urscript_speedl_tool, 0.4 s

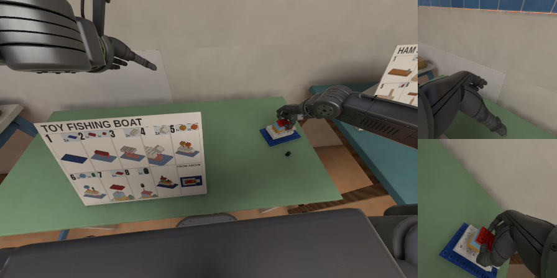R 303 449 380, -1 100 -8, -25 7 96, 16, tips 13 19 90, 14 59 92, 5 37 54, -8 35 49, -18 34 44. L -167 171 341, 46 67 58, 79 -1 -61, 81, tips 13 10 103, 18 -89 104, 3 -89 105, -11 -90 102, -24 -88 86. Base. Camera 535, 0 83 56, 100 0 0

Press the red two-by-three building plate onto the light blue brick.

speedl(in_tool([-0.006, 0.003, 0.001, 0.00, 0.00, 0.00]), a=5) # right
rq_move(251) # right
set_thumb([0.000, 0.000, 0.000]) # right
set_index([0.000, 0.000, 0.000]) # right
set_middle([0.000, 0.000, 0.000]) # right
set_ring([0.000, 0.000, 0.000]) # right
set_little([0.000, 0.000, 0.000]) # right
speedl(in_tool([0.000, 0.000, 0.000, 0.00, 0.00, 0.00]), a=5) # left
rq_move(0) # left
set_thumb([0.000, 0.000, 0.000]) # left
set_index([0.000, 0.000, 0.000]) # left
set_middle([0.000, 0.000, 0.000]) # left
set_ring([0.000, 0.000, 0.000]) # left
set_little([0.000, 0.000, 0.000]) # left
set_base([0.000, 0.000, 0.000])
